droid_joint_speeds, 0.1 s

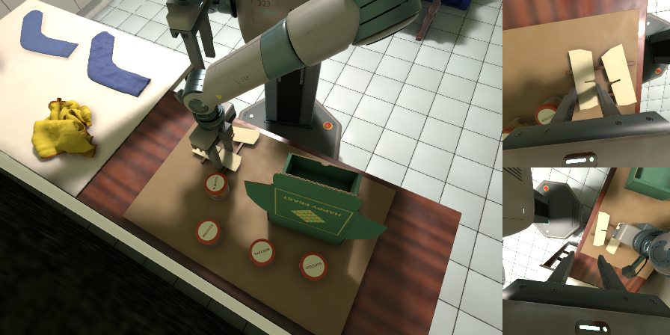R joints 142 41 -101 134 -46 82 -2, 341 -164 229, 0 0 -100, 100 -4 0, 58. L joints 125 -5 -122 100 125 -55 158, 486 -112 33, 0 1 -100, -96 29 0, 47. Torso joints 529. Camera 864 107 746, -44 -17 -88, -22 97 -7

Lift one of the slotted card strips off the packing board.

[0.00, 0.00, 0.00, 0.00, 0.00, 0.00, 0.00, 0.55, 0.03, 0.02, 0.00, 0.03, -0.02, 0.02, 0.02, 0.67, 0.000]
